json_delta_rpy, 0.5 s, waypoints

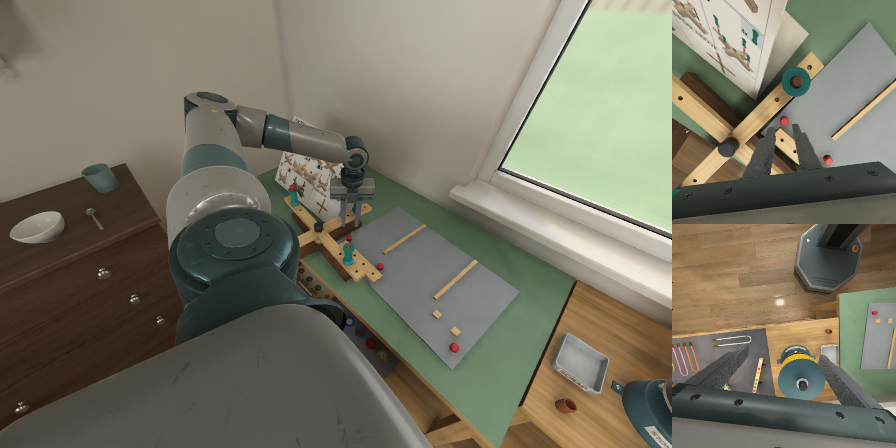R 603 -303 391, 0 0 -100, 0 100 0, 128. L 412 574 98, 0 0 -100, 88 -48 0, 32. Base. Head 62 45. Camera 93 73 691, 33 62 -71, 88 -47 0

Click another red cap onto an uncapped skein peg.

{"right": {"position": {"x": 0.3, "y": 0.1, "z": -0.3}}, "left": {"position": {"x": 0.0, "y": 0.5, "z": -75.7}, "rotation": {"roll": -0.1, "pitch": -0.1, "yaw": 0.0}}, "base": {"forward": 0.1, "left": 0.0, "turn_left": 0.0}}
